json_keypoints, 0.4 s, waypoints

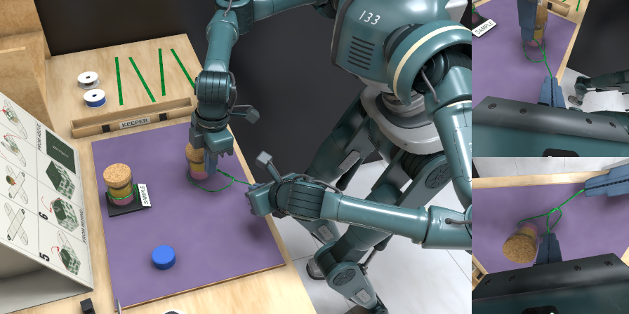R 495 121 939, 9 0 -100, -17 98 -2, 0. L 415 193 914, 18 -79 -59, -97 -23 0, 1. Base. Camera 659 910 1714, -20 -71 -68, -95 30 -3
{"right": {"points": [483.9, 121.4, 1059.0, 496.5, 111.5, 939.6, 493.0, 131.2, 939.3]}, "left": {"points": [392.8, 287.4, 984.7, 404.7, 190.3, 914.4, 425.1, 195.0, 914.5]}, "base": [0.0, 0.0, 0.000]}

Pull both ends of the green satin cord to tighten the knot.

{"right": {"points": [432.7, 52.4, 1086.3, 449.4, 54.2, 967.0, 454.6, 73.3, 969.7]}, "left": {"points": [434.6, 286.8, 1033.6, 437.5, 199.6, 950.6, 457.3, 202.5, 950.7]}, "base": [-0.2, 0.1, 0.000]}
